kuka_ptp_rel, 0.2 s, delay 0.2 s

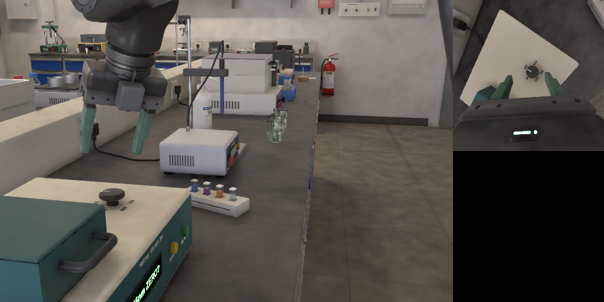R joints -69 32 74 0 54 31, 328 533 1069, 12 31 -94, 63 -76 -17, 69. Torso joints 456. Camera -296 226 1250, 94 20 -27, 21 -98 0

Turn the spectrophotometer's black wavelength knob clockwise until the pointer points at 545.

PTP_REL {A1 -0.09, A2 -2.99, A3 5.71, A4 -0.46, A5 -10.48, A6 0.41}
